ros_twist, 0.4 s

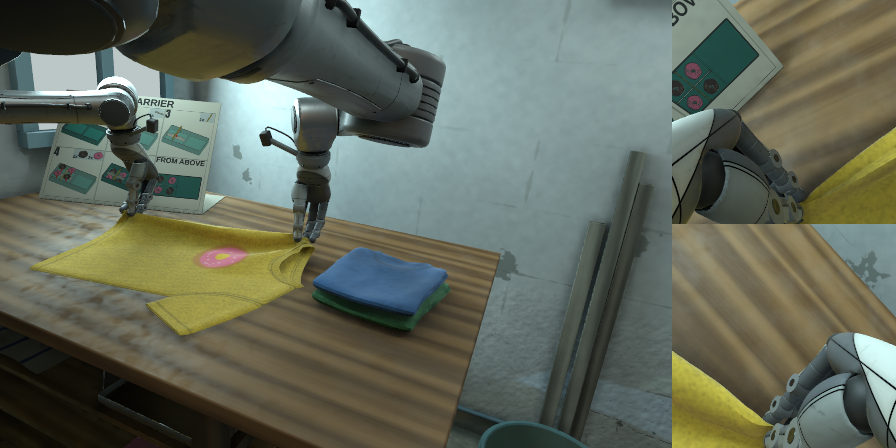R 721 -35 45, -41 -9 -91, 89 19 -42, 0, tips 17 39 135, 25 54 136, 5 54 136, -11 52 132. L 644 330 45, -41 -9 -91, -89 -19 42, 0, tips 17 -43 135, 26 -55 136, 8 -56 136, -11 -51 132. Camera -35 -429 344, 88 37 -30, 41 -91 8

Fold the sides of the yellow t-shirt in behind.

right_twist: {linear: {x: 0.016, y: 0.003, z: -0.012}, angular: {x: 0.00, y: 0.00, z: 0.00}}
right_gripper: {position: 0.000}
right_thumb: {thumb_x: 0.000, thumb_y: 0.000, thumb_z: 0.000}
right_index: {index_x: 0.000, index_y: 0.000, index_z: 0.000}
right_middle: {middle_x: 0.000, middle_y: 0.000, middle_z: 0.000}
right_ring: {ring_x: 0.000, ring_y: 0.000, ring_z: 0.000}
left_twist: {linear: {x: 0.015, y: 0.004, z: -0.011}, angular: {x: 0.00, y: 0.00, z: 0.00}}
left_gripper: {position: 0.000}
left_thumb: {thumb_x: 0.000, thumb_y: 0.000, thumb_z: 0.000}
left_index: {index_x: 0.000, index_y: 0.000, index_z: 0.000}
left_middle: {middle_x: 0.000, middle_y: 0.000, middle_z: 0.000}
left_ring: {ring_x: 0.000, ring_y: 0.000, ring_z: 0.000}
